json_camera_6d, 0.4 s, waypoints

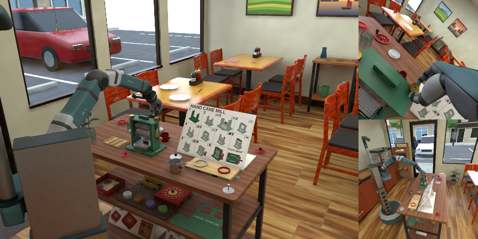R -132 -15 1886, 2 93 37, 51 -33 80, 13, tips 16 28 124, 15 66 125, 6 44 63. Base. Camera 878, -2 -93 -36
{"arm": {"position": [-0.132, -0.015, 1.886], "rotation": [-0.859, -0.170, 0.483, 0.512, -0.326, 0.795], "gripper": 0.013, "thumb": [0.016, 0.028, 0.124], "index": [0.015, 0.066, 0.125], "middle": [0.006, 0.044, 0.063]}, "base": [0.000, 0.000, 0.000]}

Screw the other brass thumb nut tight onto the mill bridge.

{"arm": {"position": [-0.132, -0.016, 1.885], "rotation": [-0.859, -0.168, 0.484, 0.512, -0.326, 0.795], "gripper": 0.016, "thumb": [0.003, 0.027, 0.124], "index": [0.028, 0.068, 0.125], "middle": [0.006, 0.044, 0.066]}, "base": [0.000, 0.000, -0.001]}
